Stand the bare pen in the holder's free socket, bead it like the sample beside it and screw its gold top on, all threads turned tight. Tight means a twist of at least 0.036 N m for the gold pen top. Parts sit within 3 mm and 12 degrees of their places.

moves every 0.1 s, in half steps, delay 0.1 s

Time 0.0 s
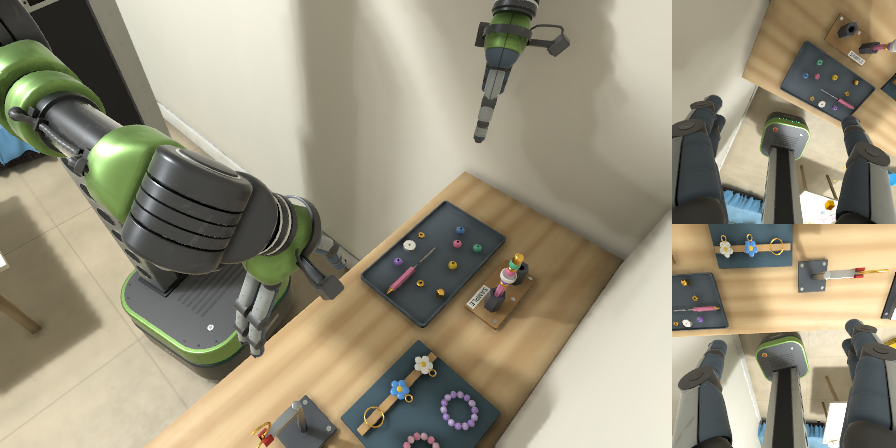C550 R488611315503600500431502427126t500425646i512574647m488574647e408550357 L563603399501600497463498407126t500575645i512426647m488426647e492532454

R498498501 L496498501
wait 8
R495500504499498498500t500501500i500499500m500499500 L495498504
R479508508493492491500t500509500i500491500m500491500 L480498504
R458518514487484485500t500512500i500488500m500488500 L460498505
R426534523476472476500t500511499i500489499m500489499 L427496508
R399546531466462468500t500510499i500490499m500490499 L401496512
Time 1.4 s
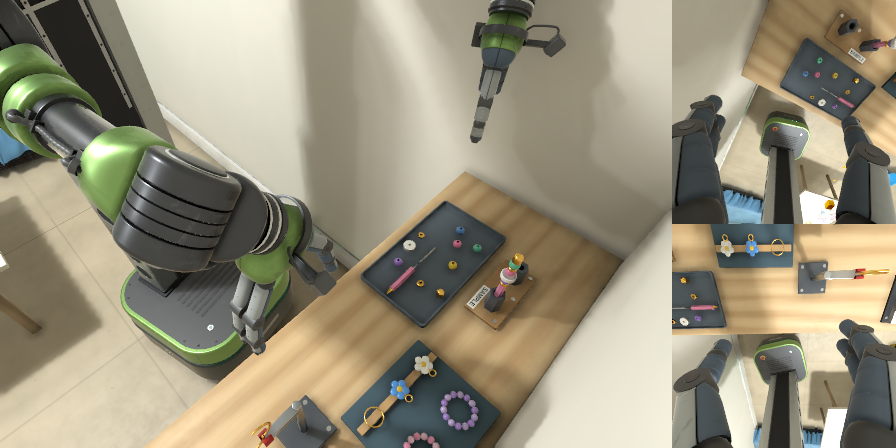C550 R484613316508600496436502423111t500435646i512563647m488563647e400555363 L560603400501600497463498407126t500575645i512426647m488426647e485539456

R385558535465454473500t500511500i500489500m500489500 L385496512
R383562535468454482500t500512500i500488500m500488500 L379496514
R389568534476454496500t500512500i500488499m500488499 L381498513
R394574530483456507500t500512495i500488494m500488494 L382502511
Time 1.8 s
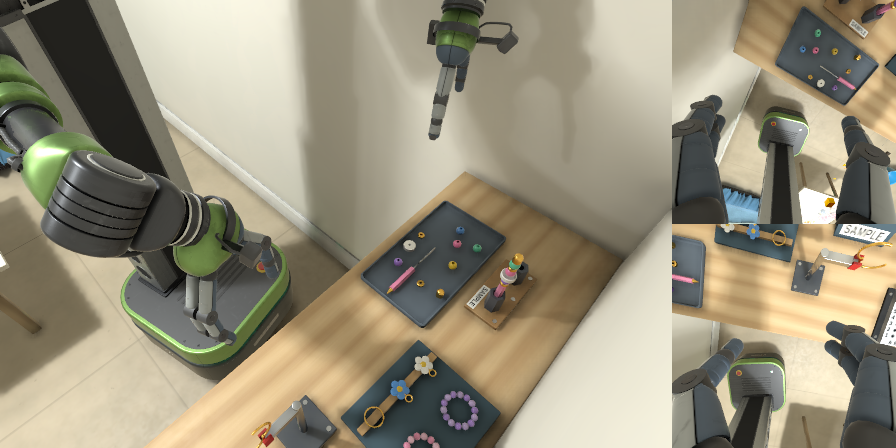C550 R465623321526595481458494410084t500449645i512550647m488550647e381563378 L540603402502600497463498407126t500575645i512426647m488426647e468553461

R400578529491456519500t500512489i500487488m500487488 L384502510
R402580528498458528500t500513485i500487486m500487486 L384502510
R402582528504458534500t500511489i500489490m500489490 L383500513
R405580525509460539500t500511494i500490495m500490495 L381498513
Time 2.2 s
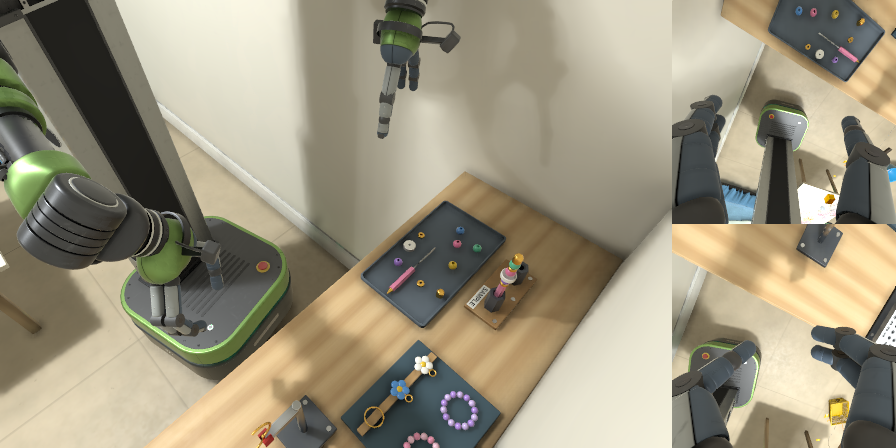C550 R448637326520596483484486402049t500465633i512532633m488532633e376564381 L521603403502600497463498407126t500575645i512426647m488426647e451560468

R419570521510466537500t500510498i500491499m500491499 L381498513
R437554518509474531500t500512500i500488500m500488500 L382498511
R460534512506484519500t500512500i500488500m500488500 L383500513
R481514507503492510500t500503499i500498499m500498499 L383500513
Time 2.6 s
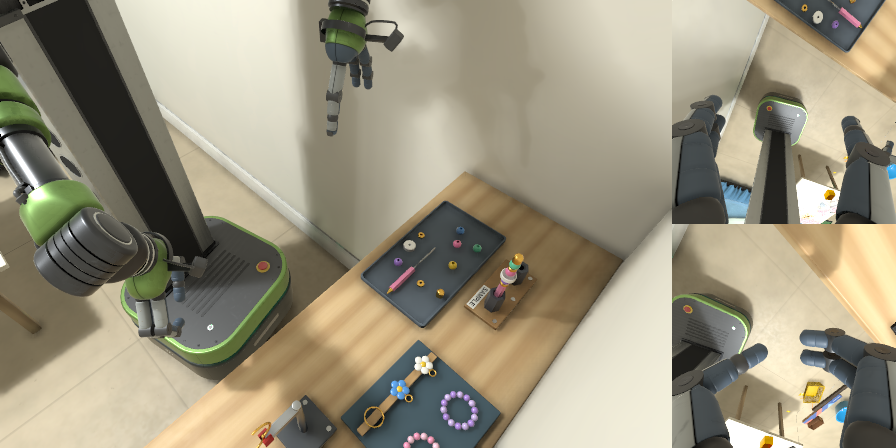C550 R434649330504599490506490401024t500479630i512520631m488520631e379563378 L500603405502600497463498407126t500575645i512426647m488426647e437564476

R495504504t500508496i500494497m500494497 L383500513
R499500502t500502499i500498499m500498499 L383498513
Rt500507497i500494498m500494498 L383498513
Rt500509495i500492497m500492497 L383500513
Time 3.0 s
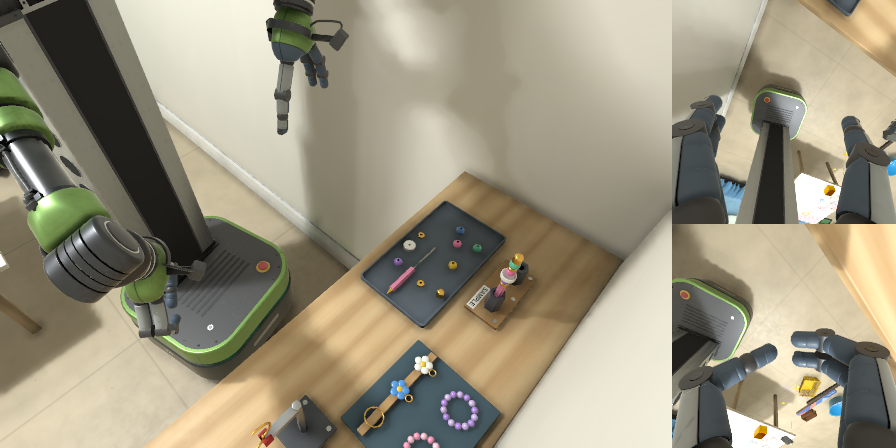C550 R433650330501600491508491401011t500486628i512514629m488514629e379563378 L480603407502600498463498407126t500575645i512426647m488426647e424565486

Rt500499501i500500501m500500501 L383500513
Rt500501500i500498500m500498500 L387500512
Rt500495505i500503503m500503503 L401498512
Rt500497503 L422498510
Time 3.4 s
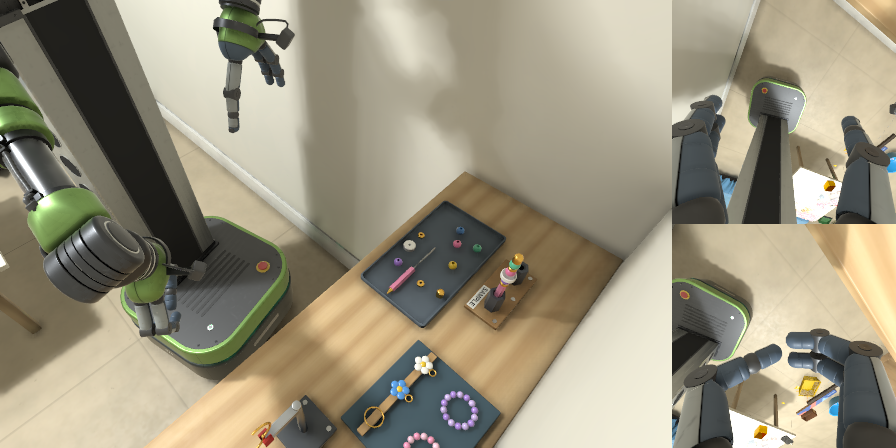C550 R433650330501600491508491401004t500489627i512510629m488510629e380563378 L460603409502600498463498407126t500575645i512426647m488426647e418563498

L450500508
hold
Ri500501500m500501500 L492500502
hold
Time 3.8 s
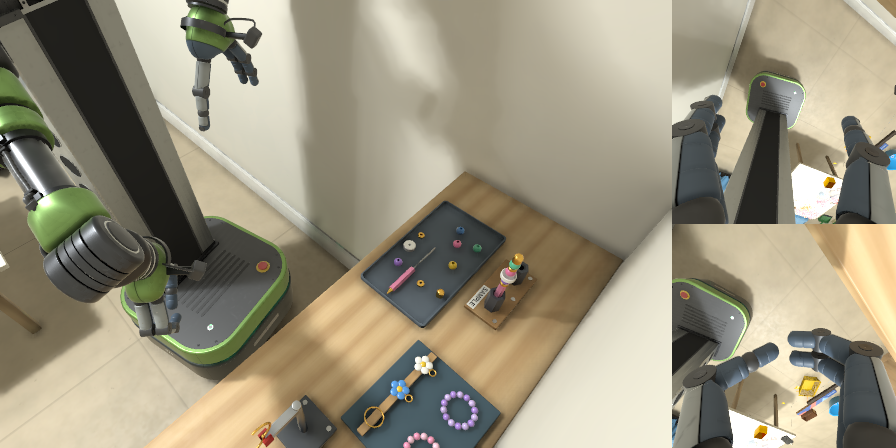C550 R433650330501600491508491401009t500486629i512512631m488512631e380563378 L452603410501600497463498407126t500575645i512426647m488426647e417562502

hold
hold
hold
R497498503 L497498503
hold
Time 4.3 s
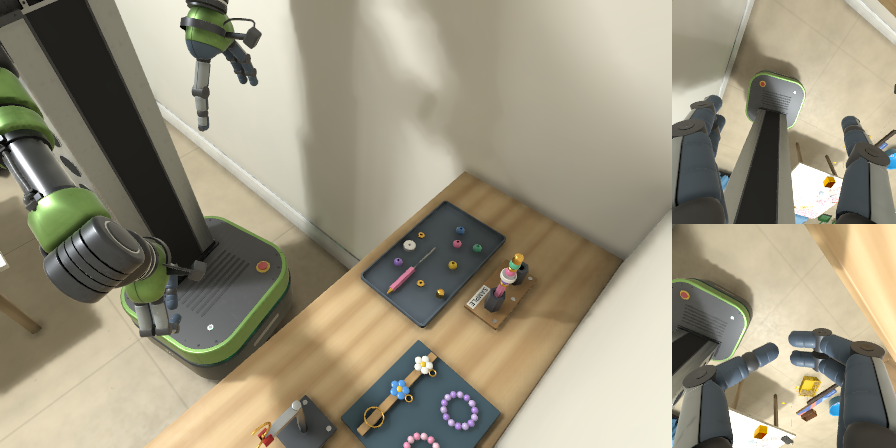C550 R433650330501600491508491401010t500486629i512513631m488513631e380563378 L452603410501600497463498407126t500575645i512426647m488426647e417562502

R497498503
hold
R499498502
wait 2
B502500503
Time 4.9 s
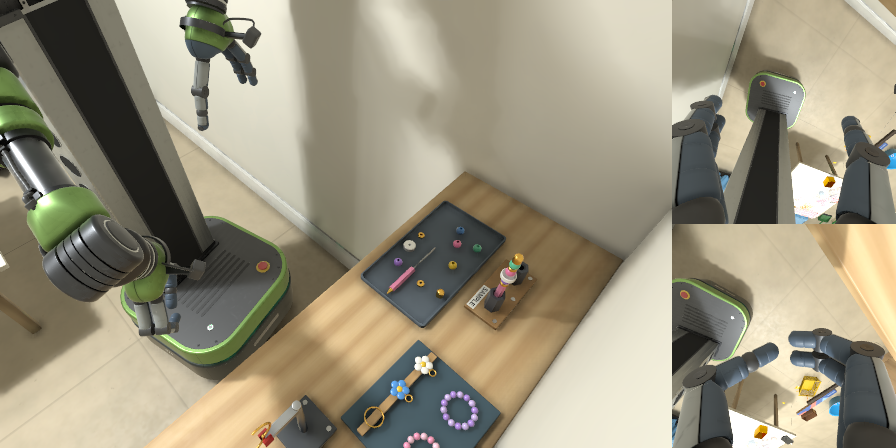C550 R433650330501600491508491401010t500486629i512513631m488513631e379563378 L452603410501600497463498407126t500575645i512426647m488426647e417562502

B506499511
B513498524
B520496536
B526496547
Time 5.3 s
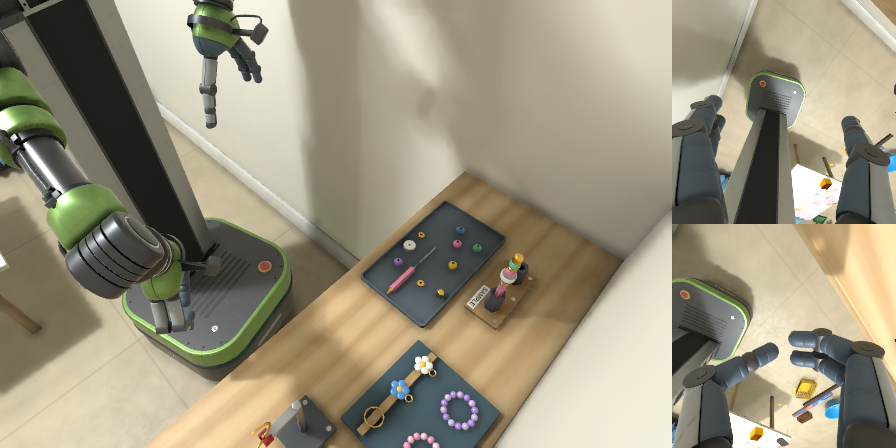C550 R444650331502600491515491402010t500486629i512513631m488513631e388563375 L457602412502600497470498405126t500575645i512426647m488426647e417562501

B531495556
B535495564
B539495570
B541495574
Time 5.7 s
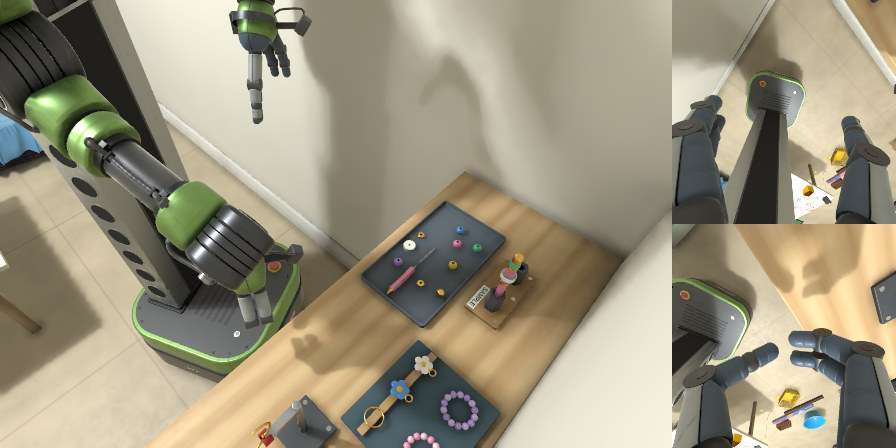C550 R477650335503600492533491406010t500486629i512513631m488513631e414563368 L475603417502600498488498401126t500575645i512426647m488426647e418562498

B541495576
B540495575
B539495572
B537495567
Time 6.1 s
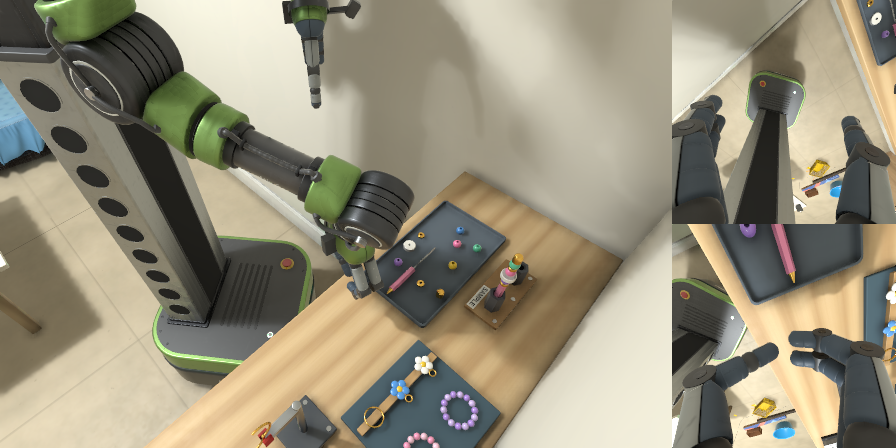C550 R515650349505600493554491416010t500486629i512513631m488513631e445563367 L495603429502600498511498401126t500575645i512426647m488426647e420562494

B533495560
B528496552
B522497542
B516497530
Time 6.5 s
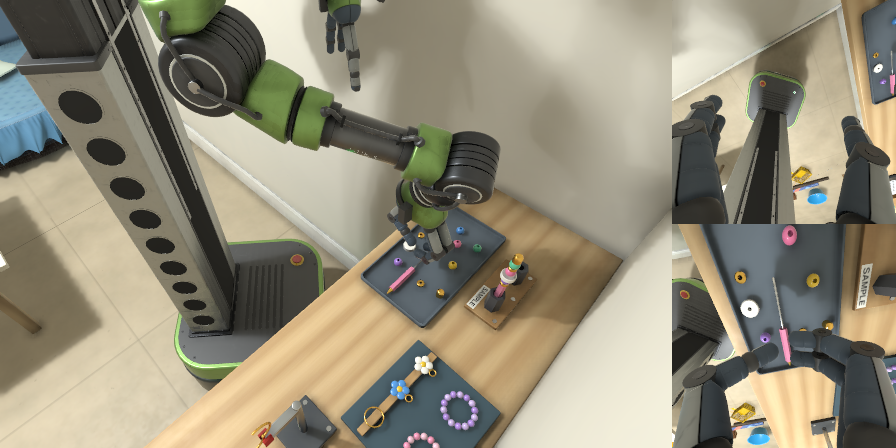C550 R539650364506600494567491426010t500486629i512513631m488513631e467563370 L506603439502600499527498404126t500575645i512426647m488426647e422562492

B509498518
hold
hold
hold
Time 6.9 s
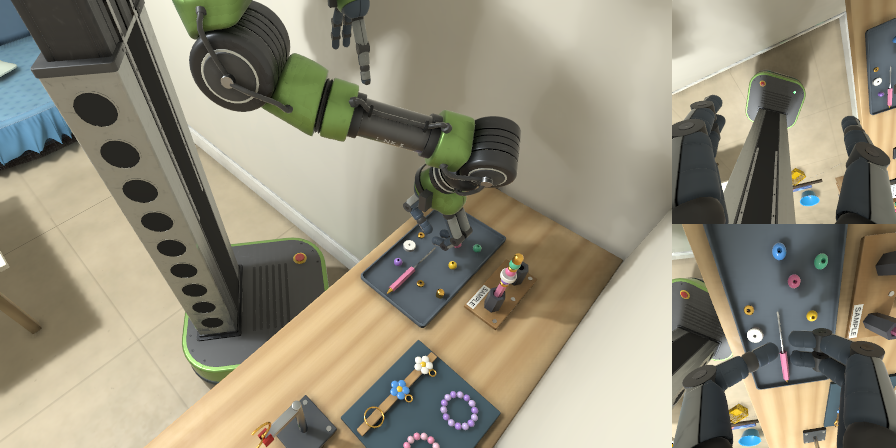C550 R543650368506600494569491428010t500486629i512513631m488513631e471564371 L508603442503600499530498405126t500575645i512426647m488426647e422562492

hold
hold
R502510501
R503520503
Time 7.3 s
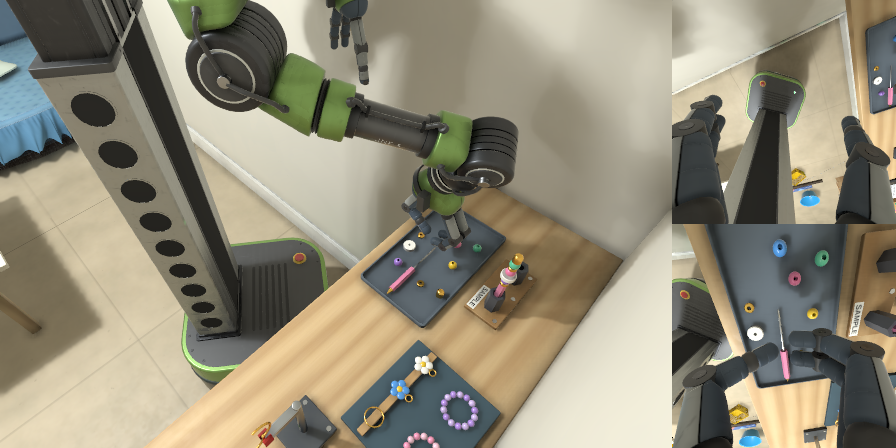C550 R543651368506600494569491428010t500486629i512513631m488513631e472563371 L508603442502600499530498405126t500575645i512426647m488426647e422562491

R501536504500498500500
R504548505
R504548505500498500500
R504542505
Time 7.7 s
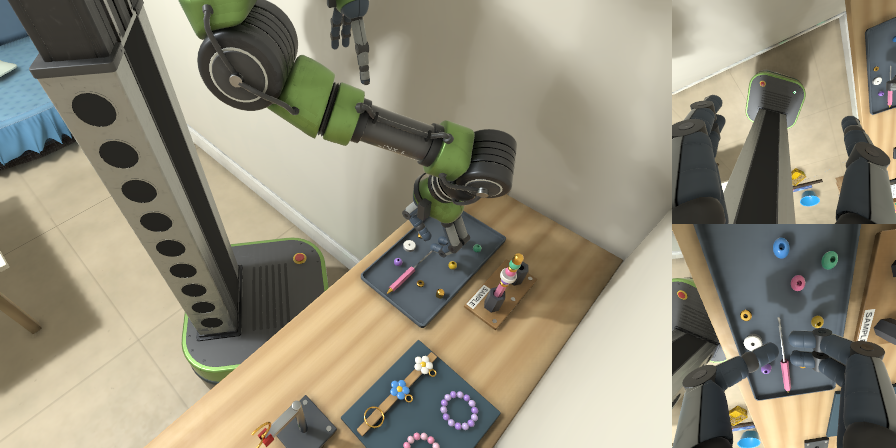C550 R544658369506600494570491429010t500486629i512513631m488513631e476563371 L508603442503600499530498405126t500575645i512426647m488426647e422562491

R503534503
R501530502
R500522500
R498516501
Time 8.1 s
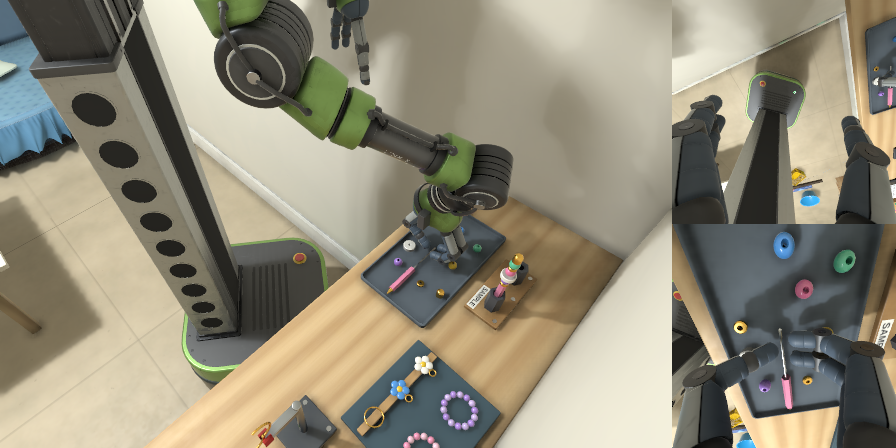C550 R545664369506600494570492429010t500486629i512513631m488513631e481561370 L508603442503600499530498405126t500575645i512426647m488426647e422562491

R498512501
R498508501
R498504501
hold
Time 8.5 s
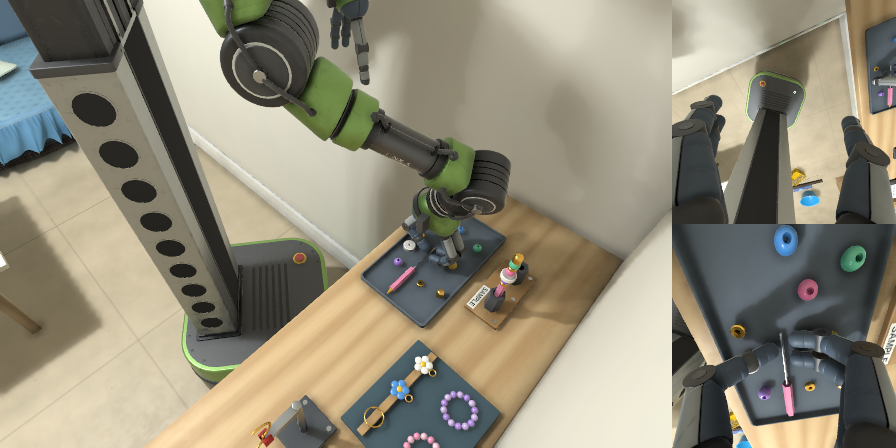C550 R544665369506600494570491429010t500486629i512513631m488513631e482561370 L508603442503600499530498405126t500575645i512426647m488426647e422562491

hold
R498500499500498500500t500504501i500495500m500495500
R496500499
R495500497t500505500i500495500m500495500
Rt500505500i500495500m500495500
Rt500501500i500499500m500499500
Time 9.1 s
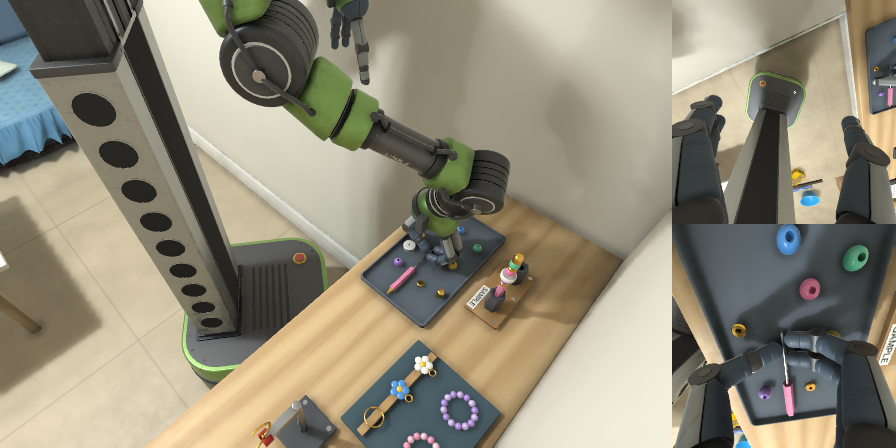C550 R544665369506600494570492430000t500491629i512508631m488508631e481561370 L508603442503600499530498405126t500575645i512426647m488426647e422562491

Rt500502499i500498499m500498499
R498498501t500504497i500496498m500496498
Rt500505497
R498496501
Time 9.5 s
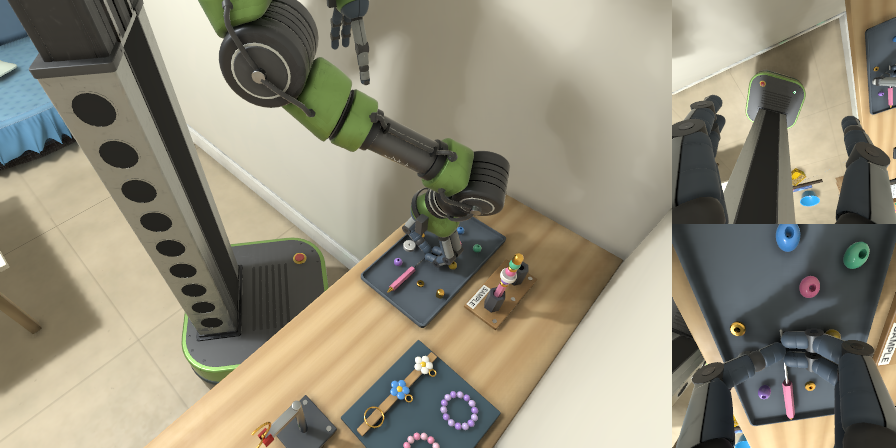C550 R544665369506600494570492430000t500494628i512505630m488505630e481561370 L508603442503600499530498405126t500575645i512426647m488426647e422562491

R498496501t500504498
Rm500497498
hold
Ri500496498
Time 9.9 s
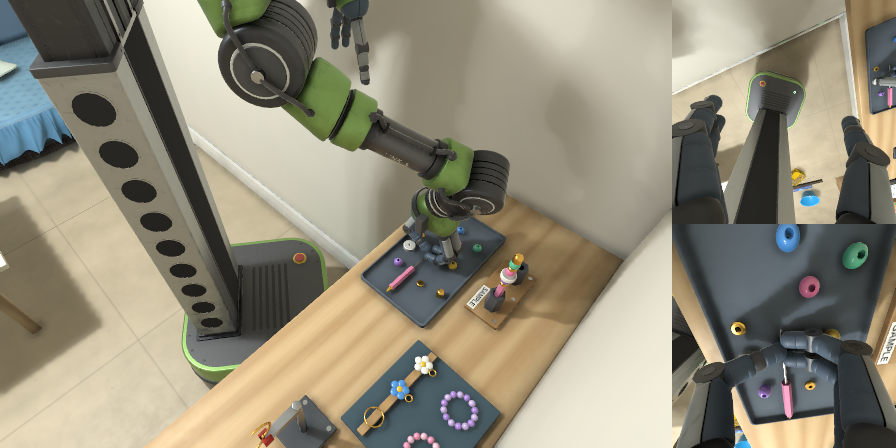C550 R544665369506600494570492430000t500494628i512505630m488505630e481561370 L508603442503600499530498405126t500575645i512426647m488426647e422562491

hold
hold
R498494501
R498488501
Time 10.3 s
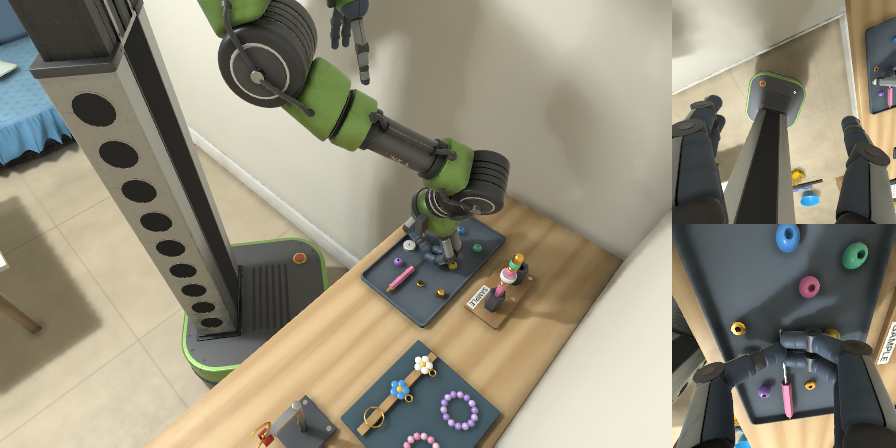C550 R544665369506600494570492430000t500494628i512505630m488505630e481561370 L508603442503600499530498405126t500575645i512426647m488426647e422562491

R498470501
R503452503504502493500
R533424513525510464500
R565402523549518432500
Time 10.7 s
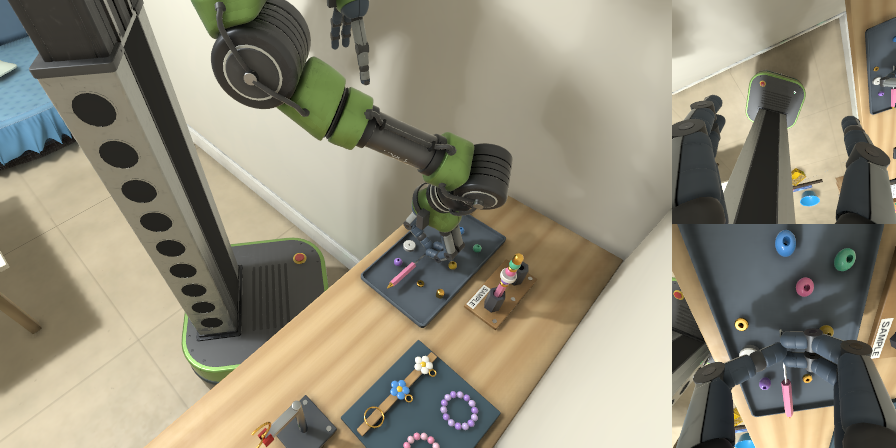C550 R545660369509600496570491429000t500494628i512505630m488505630e474563371 L508603442502600499530498405126t500575645i512426647m488426647e422562491

R584392526565526408500
R591394520568532397500
R588400508562538397500
R581408493555544403500
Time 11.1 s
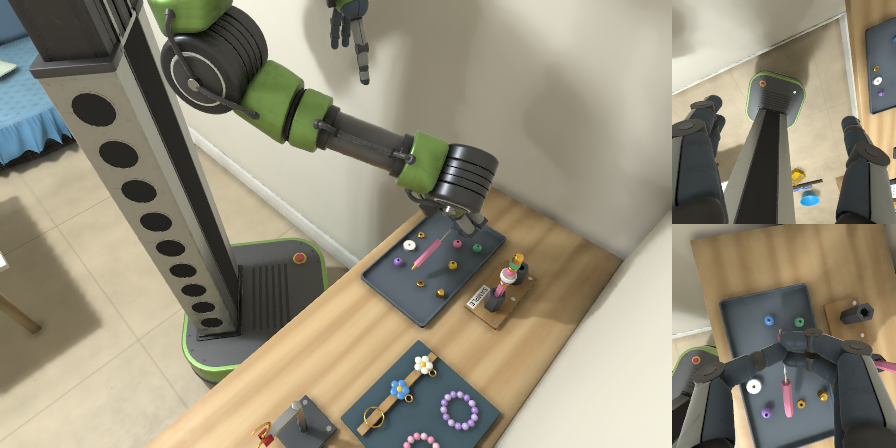C550 R560642374558578524552488415000t500494628i512505630m488505630e460565372 L507603442503600499530498405126t500575645i512426647m488426647e422562491

R571418480545550410500
R560428468535554419500
R549440459526558430500
R537450454518560441500
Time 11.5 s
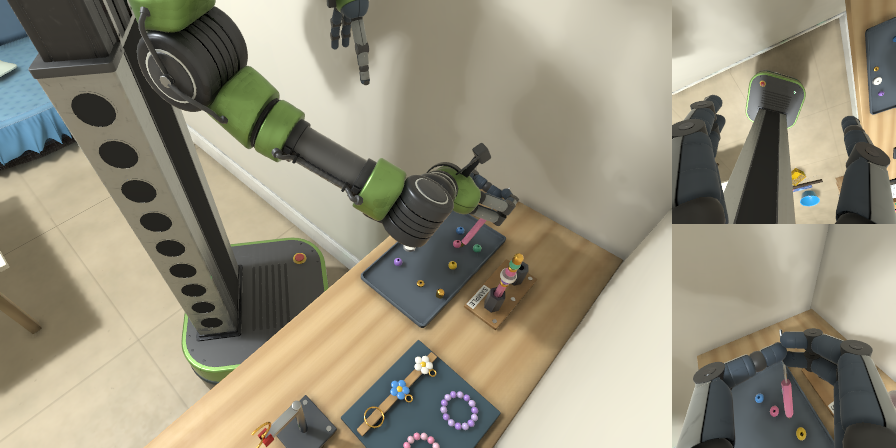C550 R574627371593532517520493402000t500494628i512505630m488505630e456565374 L508603442502600499530498405126t500575645i512426647m488426647e422562491

R529464450512562453500
R523474448506562463500
R516486448503562474500
R512492449499560484500
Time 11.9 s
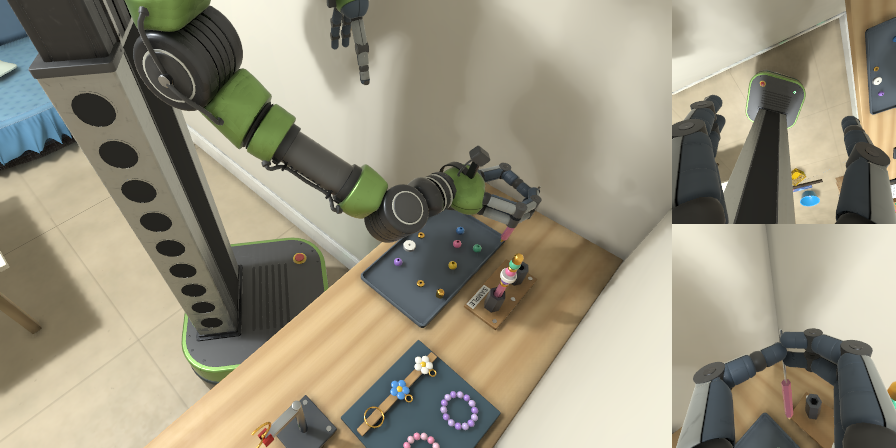C550 R579619362599504483483500401000t500494628i512505630m488505630e456565374 L508603442503600499530498405126t500575645i512426647m488426647e422562491

R506500457498550492500
R503502468498538499500
R499502482498524501500
hold
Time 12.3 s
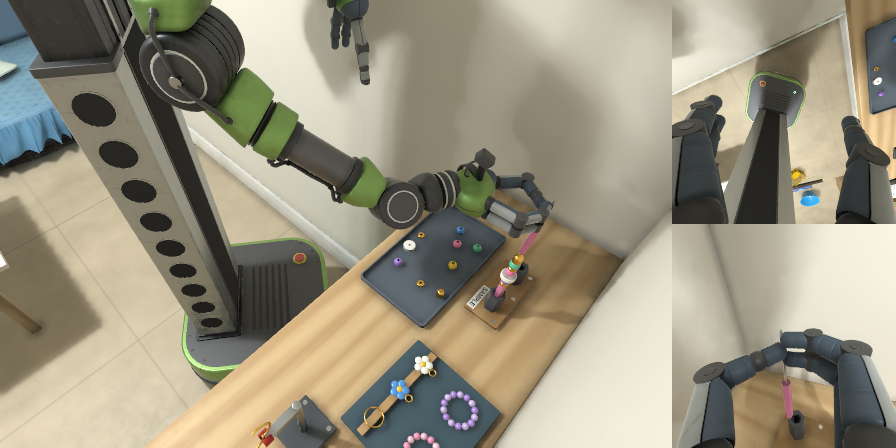C550 R581619354590499457457500410000t500494628i512505630m488505630e457565374 L508603442503600499530498405126t500575645i512426647m488426647e422562491

R497500497
hold
hold
hold
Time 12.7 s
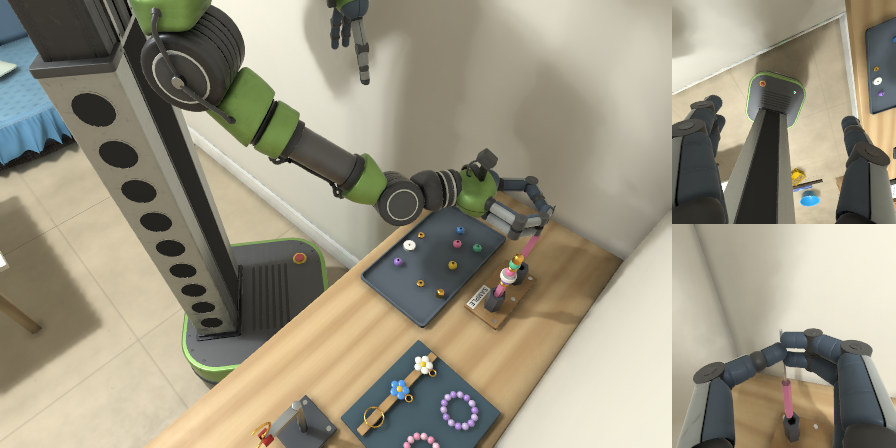C550 R581619353589499454454500411000t500494628i512505630m488505630e457565374 L508603442503600499530498405126t500575645i512426647m488426647e422562491

R498500501500498500500
R498500501499496498500
R498504499499494496500
R498506499496492495500
R497506497496492495500
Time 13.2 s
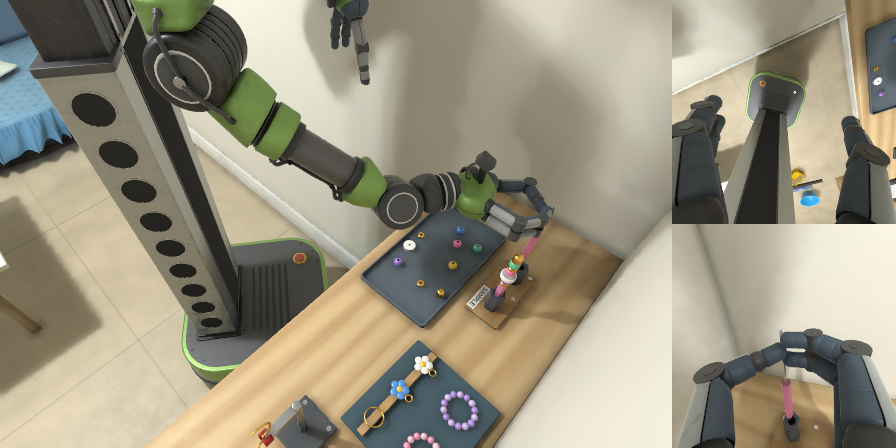C550 R581620353590498456456500410000t500494628i512505630m488505630e459565373 L508603442503600499530498405126t500575645i512426647m488426647e422562491

R497506497496492495500
R498508499497494497500
R498508499
R498510501
